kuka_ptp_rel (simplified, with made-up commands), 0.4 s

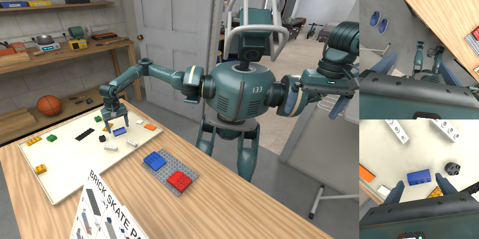R joints 84 117 -85 111 -87 89 -55, 224 -563 44, 0 0 -100, 76 -65 0, 82. L joints -18 135 62 111 -37 100 -122, 296 192 321, 0 0 -100, 0 -100 0, 110. Torso joints 267. Base. Camera 825 -71 626, -77 -21 -60, -26 97 0

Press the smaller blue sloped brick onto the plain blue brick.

R: PTP_REL {A1 1.25, A2 -0.14, A3 -4.03, A4 -0.05, A5 -1.62, A6 -2.50, A7 0.00}
